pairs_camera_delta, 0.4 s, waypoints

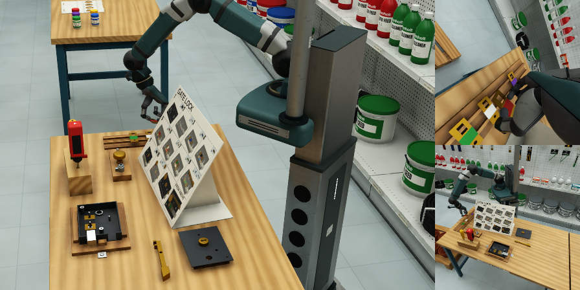R -233 -83 2220, -19 98 11, 92 13 38, 13, tips 17 27 107, 18 65 108, 6 45 65. Base. Camera 1080, 3 -87 -48

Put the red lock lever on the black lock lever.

position x=-62 y=-15 z=-18 rotation rx=-5.8 ry=-41.9 rz=-1.9 grip=-13 thumb thumb_x=+0 thumb_y=+3 thumb_z=-2 index index_x=+1 index_y=-5 index_z=-2 middle middle_x=+0 middle_y=+0 middle_z=+0 | base forward=+0 left=+0 turn_left=+0.1
